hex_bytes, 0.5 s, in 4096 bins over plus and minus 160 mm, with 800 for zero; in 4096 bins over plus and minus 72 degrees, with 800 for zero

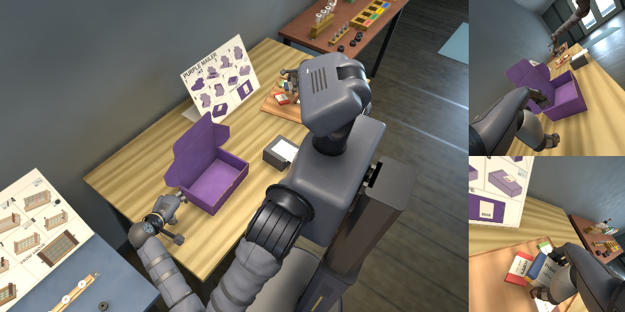R 285 1071 1297, 0 100 -1, -15 1 99, 50, tips 15 15 125, 21 79 126, 4 79 125, -13 78 122, -28 76 109. L -192 1000 559, 13 93 35, -31 37 -87, 60, tips 14 -9 124, 24 -84 125, 6 -84 125, -10 -41 66, -21 -39 60. Base. Camera 1161, 0 78 63, 100 0 0

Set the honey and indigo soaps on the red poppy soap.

81C94C7BB7FC8016DBA407EB8097FC8008008008008008008008008008008008008008008008008008005FD800800800800800800800800800800800800800800800800800800
